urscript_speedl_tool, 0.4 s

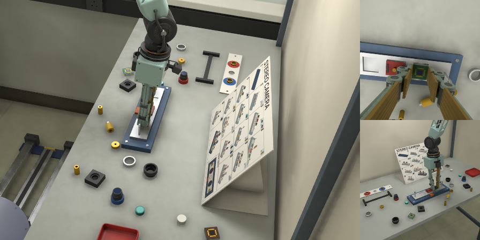R -41 990 1111, -10 99 -3, -19 -5 -98, 35. Base. Camera 1851, 5 67 74, 100 -8 0

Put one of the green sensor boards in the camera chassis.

speedl(in_tool([0.006, 0.005, 0.008, 0.08, -0.09, -0.02]), a=5)
rq_move(218)
set_base([0.000, 0.000, 0.000])
